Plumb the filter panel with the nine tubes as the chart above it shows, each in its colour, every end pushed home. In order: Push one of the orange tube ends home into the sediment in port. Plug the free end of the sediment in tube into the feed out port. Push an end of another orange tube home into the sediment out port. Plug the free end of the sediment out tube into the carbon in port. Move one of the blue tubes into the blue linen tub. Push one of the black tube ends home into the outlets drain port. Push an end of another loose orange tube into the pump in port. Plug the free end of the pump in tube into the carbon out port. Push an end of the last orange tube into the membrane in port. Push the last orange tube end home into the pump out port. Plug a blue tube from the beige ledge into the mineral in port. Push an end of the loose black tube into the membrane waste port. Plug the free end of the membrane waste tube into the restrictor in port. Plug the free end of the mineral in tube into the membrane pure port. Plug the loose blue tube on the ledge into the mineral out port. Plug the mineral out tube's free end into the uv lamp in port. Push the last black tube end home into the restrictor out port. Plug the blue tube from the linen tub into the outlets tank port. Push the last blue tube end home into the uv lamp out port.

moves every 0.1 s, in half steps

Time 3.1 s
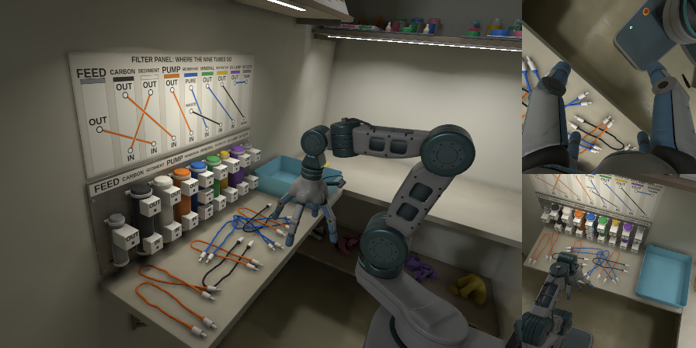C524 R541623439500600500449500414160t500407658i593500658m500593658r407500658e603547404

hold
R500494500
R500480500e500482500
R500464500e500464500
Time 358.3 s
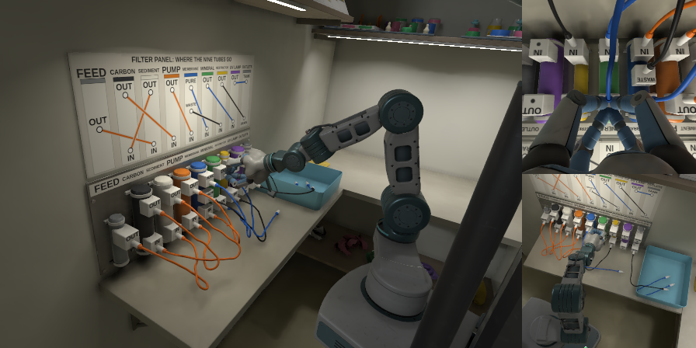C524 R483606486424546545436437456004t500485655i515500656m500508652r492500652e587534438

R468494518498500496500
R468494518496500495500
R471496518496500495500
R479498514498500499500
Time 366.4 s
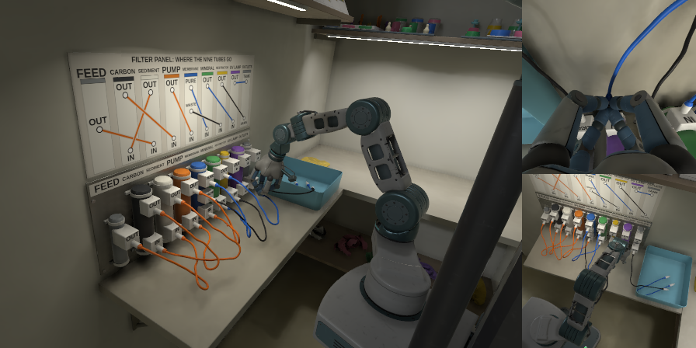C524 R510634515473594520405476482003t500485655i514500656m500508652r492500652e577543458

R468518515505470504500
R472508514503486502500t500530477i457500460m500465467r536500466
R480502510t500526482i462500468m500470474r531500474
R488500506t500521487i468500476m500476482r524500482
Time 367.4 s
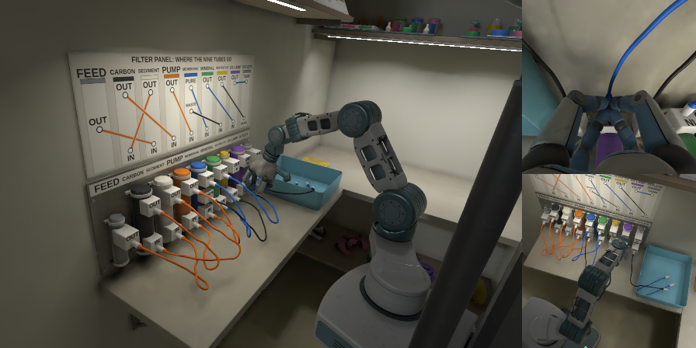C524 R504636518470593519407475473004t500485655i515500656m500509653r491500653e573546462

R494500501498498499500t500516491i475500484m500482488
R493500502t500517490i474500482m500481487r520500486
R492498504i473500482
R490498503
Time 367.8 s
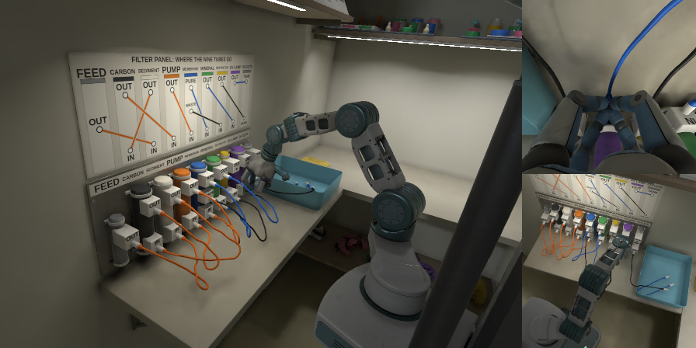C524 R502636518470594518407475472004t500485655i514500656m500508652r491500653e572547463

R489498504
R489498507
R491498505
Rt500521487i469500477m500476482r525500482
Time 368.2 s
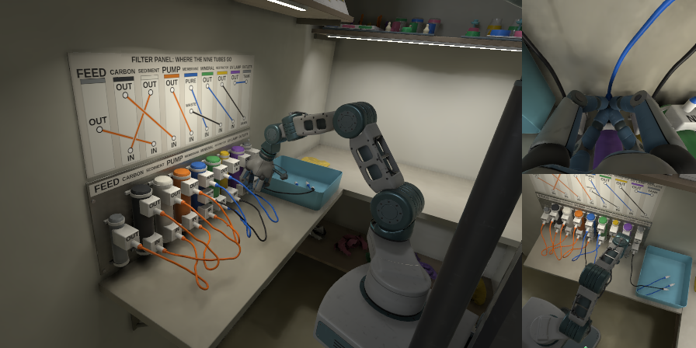C524 R501635519470594518407476472004t500485655i514500656m500508652r491500653e570547463

Rt500524484i464500472m500472477r529500477
Rt500527481i460500467m500468472r533500472
Rt500530478i457500461m500465467r536500467
Rt500532476i455500457m500463464r538500463
R497500500504500508500
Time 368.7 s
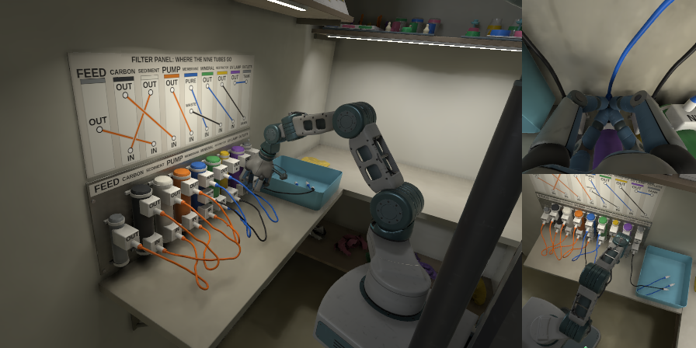C524 R501635519470594518407475472003t500485655i514500656m500508652r492500652e570547463

R497500500510498520500t500532475
R497500500518498529500
R497498500520500533500
R494496501520500533500
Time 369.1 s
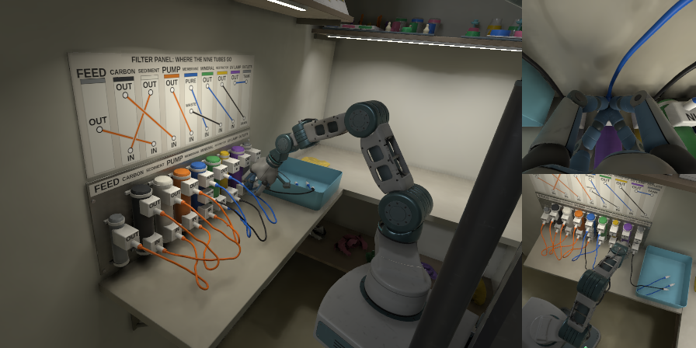C524 R501636519452583528413461469003t500486655i514500656m500507652r492500652e577545460

R494496501520500533500
R493496502521498534500
R490498503520498536500
R490498503520500536500e516518502
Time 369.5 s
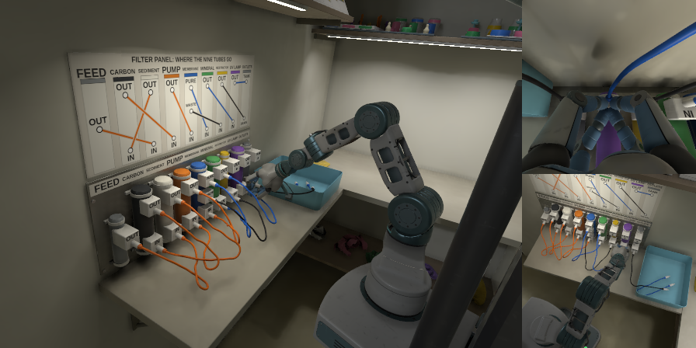C524 R501636519435566538424447462003t500485655i515500656m500507652r492500652e584545459

R489498504521500534500e512524504
R489498504521498534500
R486498505520498536500
R482496507516500528500
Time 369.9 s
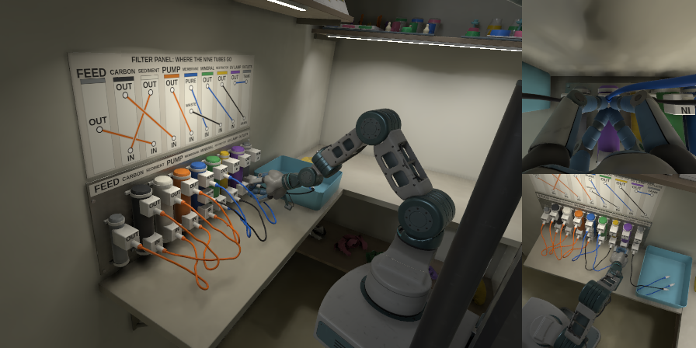C524 R502636518423545545437437455003t500485655i515500656m500507652r492500652e586550460

R473494512
R466492514502500504500
R463490515498498499500
R467494513496498495500
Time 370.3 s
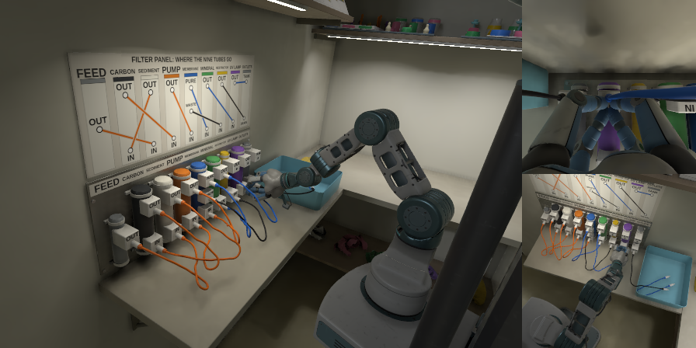C524 R500634519423546545436437455004t500485655i515500656m500507652r491500652e585550461

R474498508496500492500
R474498508496500495500
hold
hold
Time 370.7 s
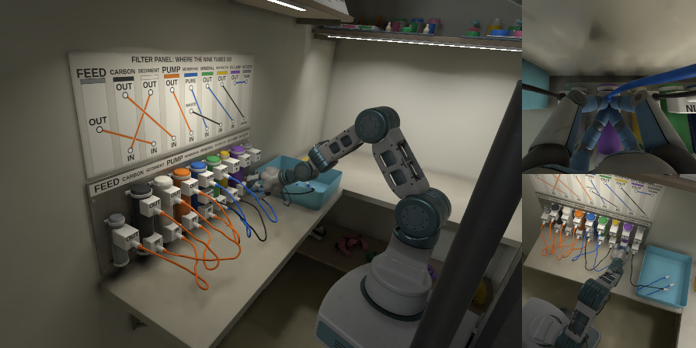C524 R500634520426552544433440457003t500485655i515500656m500507652r491500652e585549460

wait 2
R481500505503498502500
R486500505502500501500
R493500502
R500500500500500503500t500532476m500464465r537500464
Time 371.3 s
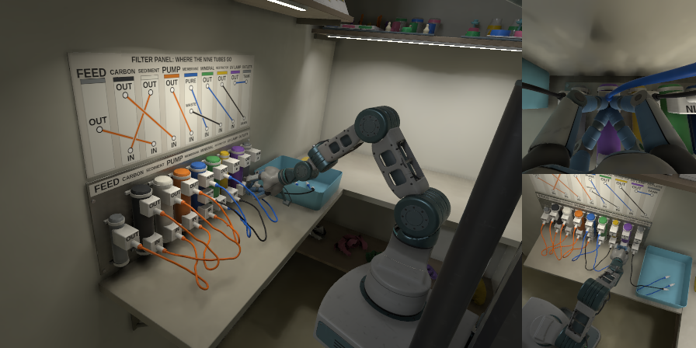C524 R500634520427552544432440457003t500485655i515500656m500507652r491500652e585548459

R501500498t500524484i463500470m500473477r528500476
R505498496500500500500t500507496i485500491m500494496r507500495
R509492495t500495502i504500501m500512505r489500505
R516486492t500492503i507500502m500514506r487500505
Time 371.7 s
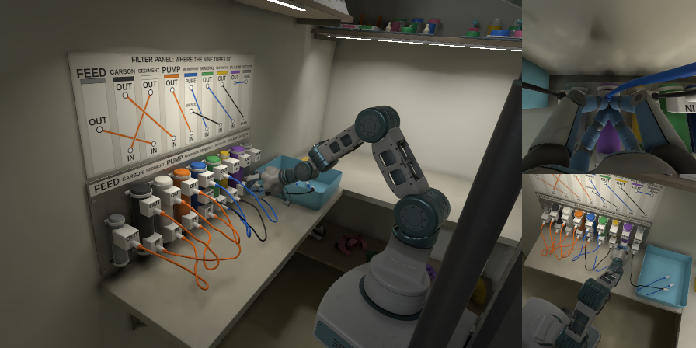C524 R500634519426552543432440457006t500486655i513500655m500510653r489500653e586548459

R526476493497502500500t500491503i510500503m500512504
R531470499493506499500t500498501i503500502m500503502r497500502
R542462515484512495500t500508497i489500496m500490496r510500496
R553456533475518493500t500504500i497500500m500498500r502500500
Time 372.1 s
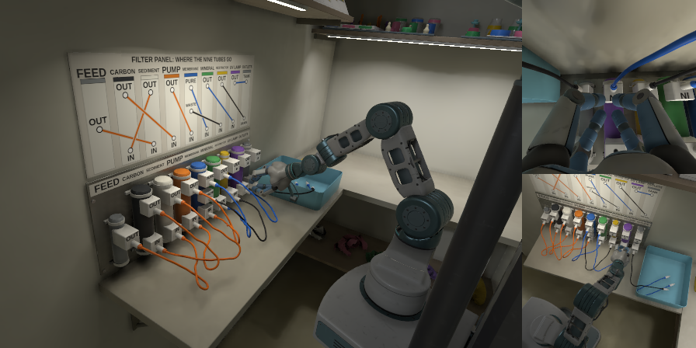C524 R508628520429555544430438464019t500480657i519500657m500518657r482500657e592543455

R560450549469524491500t500512494i481500490m500482490r518500490
R563450556465528490500t500498501i502500501m500503501r498500501
R565454560466532489500i505500503m500505503r495500503
R568462563466534489500t500495503i508500504
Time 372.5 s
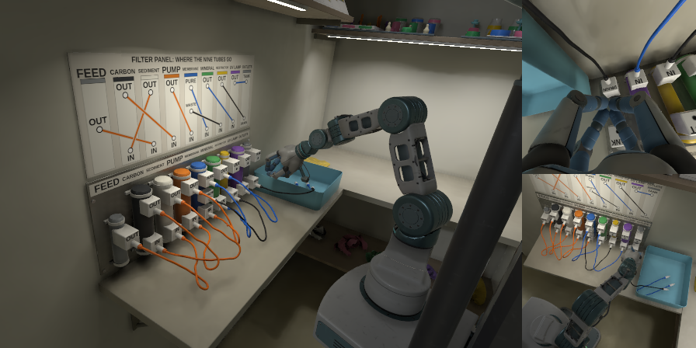C524 R522618531442570542421438494012t500484656i514500656m500515655r486500655e599539454

R566474562469536488500
R566486562471538488500
R566496562473540486500
R568498563474540488500
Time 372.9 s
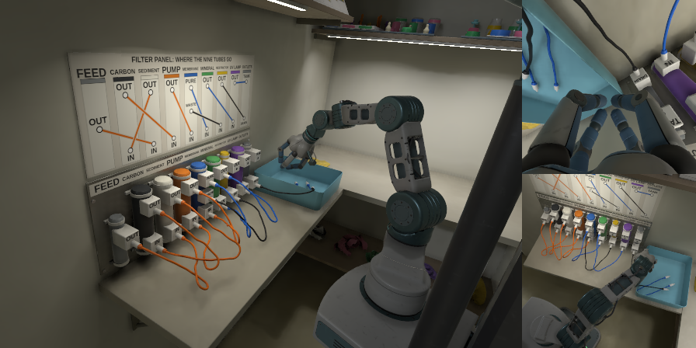C524 R537614544460583538420448529017t500482657i518500658m500518658r482500658e598540459

R566500562477540487500e484524546
R566504562481542485500e480528548
R566516562482544484500
R563532562484544485500
